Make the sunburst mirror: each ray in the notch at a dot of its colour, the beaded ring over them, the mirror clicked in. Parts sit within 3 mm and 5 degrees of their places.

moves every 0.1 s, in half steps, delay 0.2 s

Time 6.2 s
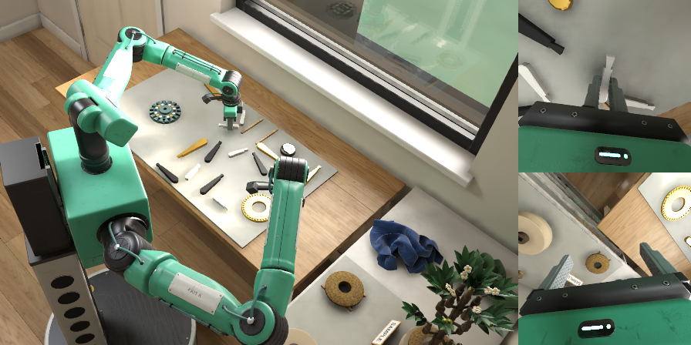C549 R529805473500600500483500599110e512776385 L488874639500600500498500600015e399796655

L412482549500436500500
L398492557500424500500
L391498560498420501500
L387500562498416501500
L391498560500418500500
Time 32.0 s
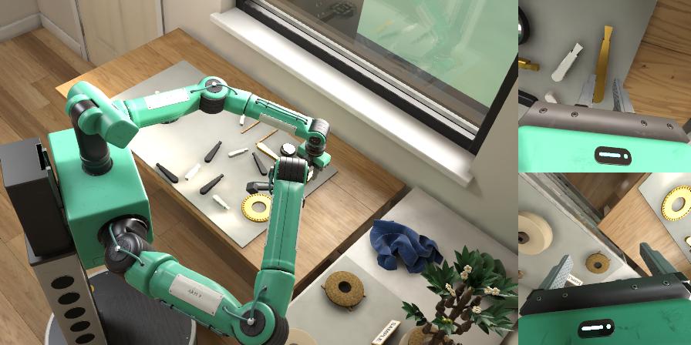C549 R529805473500600500483500599110e512777385 L563875580500600500576500435028e474804602

L489496509500510500497
L480494520500522500500
L462492534499542498500
L450494546500558500500e463488560
L449498548500560500500
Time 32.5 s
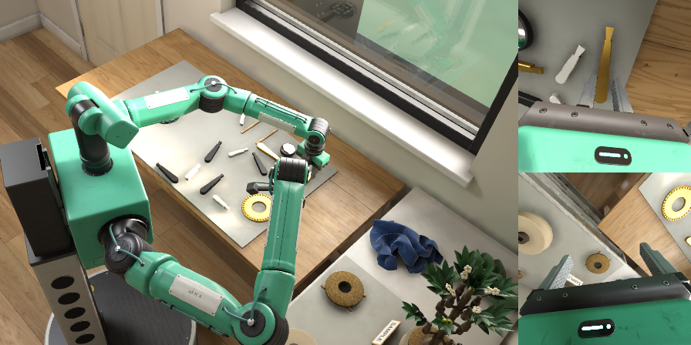C549 R530805473500600500483500599110e512777385 L562875581500600500572500430025e473804604

L458502538500552500500
L473506523500534500500
L487506510500516500500
L494504502
hold
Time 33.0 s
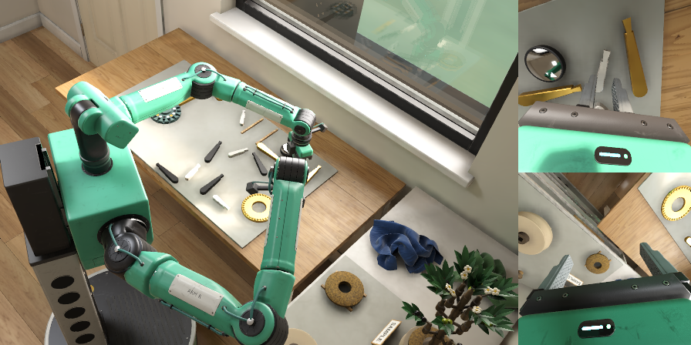C549 R529805473500600500483500599110e512777385 L552875591500600500533500406025e464802618

L498498501500500500500
L498498501
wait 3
L496498502
L494500502
hold
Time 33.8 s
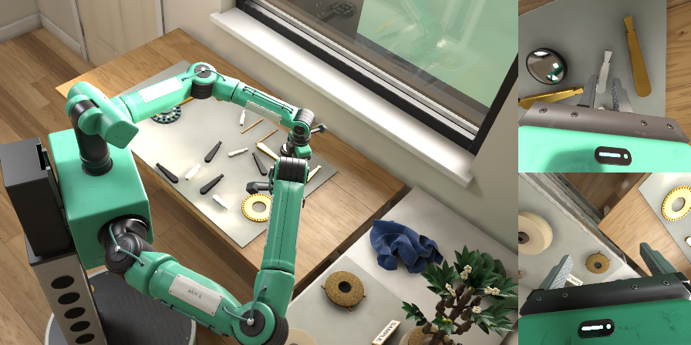C549 R530805473500600500483500599110e512777385 L551875591500600500532500405025e464803618

hold
hold
L497504503
L497512508
L497522508
L498526505
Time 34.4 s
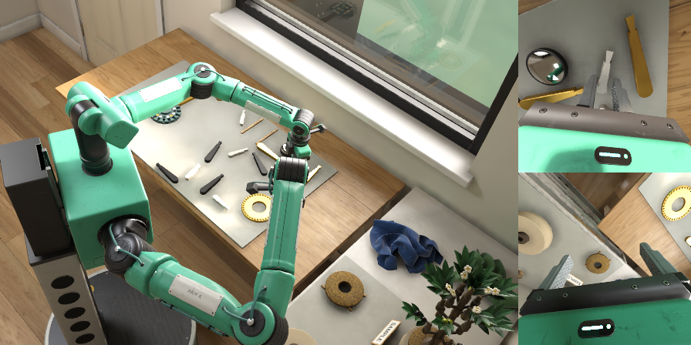C549 R530805473500600500483500599110e512777385 L551876592500600500532500405025e463803618

L498522501500502500500
L497514499
hold
hold
L498498501
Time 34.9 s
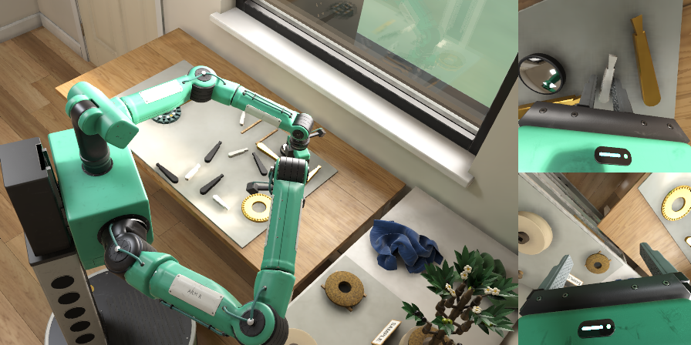C549 R530805473500600500483500599110e512777385 L551882593500600500531500405025e463806618

hold
L498498501500500500485
hold
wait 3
L498498501500500500490
hold
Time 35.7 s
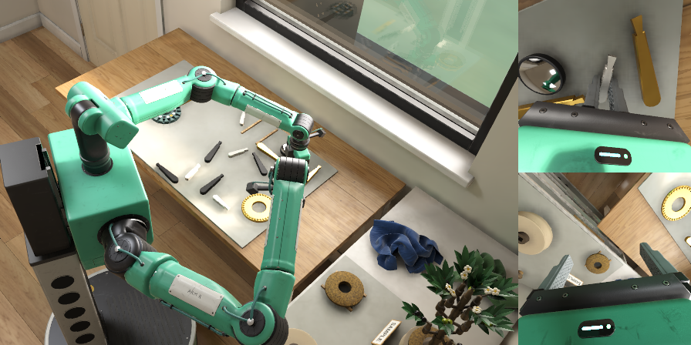C549 R530805473500600500483500599110e512777385 L551882593500600500531500405015e464806618

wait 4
L496494500
L496490500
L498478501
L496466502499498498500e500480500
L484454509500488500500
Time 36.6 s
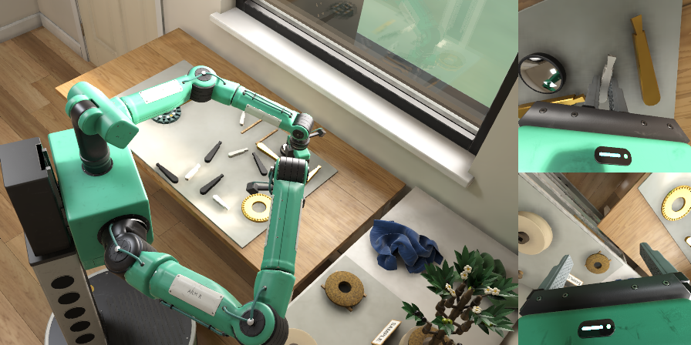C549 R530805473500600500483500599110e512777385 L551881593500600500531500405015e463806618

L468448521500474500500
L443462540500454500500
L424474555499436498500e434478564
L403490568498420501500e416484573
L395494574498412501500e407486571
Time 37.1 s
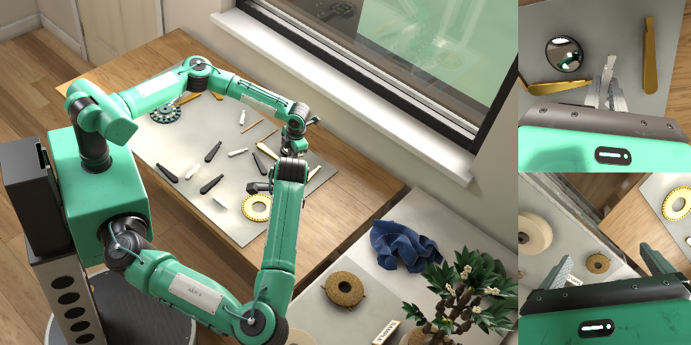C549 R530805473500600500483500599110e512775385 L545871597500600500548500412015e458799625

Re501494502 L389496577498408501500e400488570
L389502575498406501500e396494561
L393496575498408501500
L391500576498408501500
L393496575498408501500
